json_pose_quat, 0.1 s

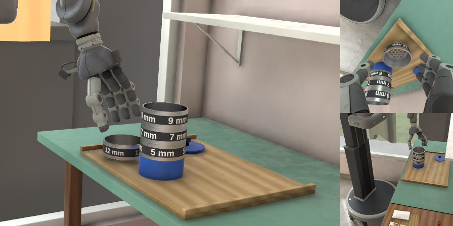R 418 232 110, 32 -23 -92, 58 81 0, 119, tips 0 -72 176, 30 69 178, 0 70 178, -30 70 178. Camera 96 -1085 427, 32 92 -22, 95 -32 7
{"arm": {"position": [0.418, 0.232, 0.110], "rotation": [0.190, 0.299, 0.933, -0.060], "gripper": 0.119, "thumb": [0.000, -0.072, 0.176], "index": [0.030, 0.069, 0.178], "middle": [0.000, 0.070, 0.178], "ring": [-0.030, 0.070, 0.178]}}

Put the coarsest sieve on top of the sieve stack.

{"arm": {"position": [0.424, 0.229, 0.099], "rotation": [0.189, 0.307, 0.931, -0.062], "thumb": [0.000, -0.073, 0.176], "index": [0.030, 0.070, 0.178]}}
